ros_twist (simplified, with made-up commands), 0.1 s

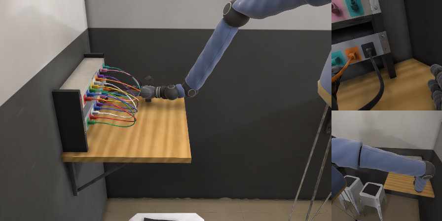R 820 -811 920, 97 -21 -10, -23 -93 -30, 152, tips 0 -92 177, 15 90 178, -15 91 178. Base. Camera 593 595 1557, 0 -88 -47, -100 -1 1

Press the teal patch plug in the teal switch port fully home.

twist: {linear: {x: -0.077, y: -0.006, z: -0.016}, angular: {x: -0.14, y: 0.09, z: 0.07}}
gripper: {position: 0.152}
thumb: {thumb_x: 0.000, thumb_y: 0.000, thumb_z: 0.000}
index: {index_x: 0.000, index_y: 0.000, index_z: 0.000}
middle: {middle_x: 0.000, middle_y: 0.000, middle_z: 0.000}
cmd_vel: {linear: {x: 0.000, y: 0.000}, angular: {z: 0.00}}
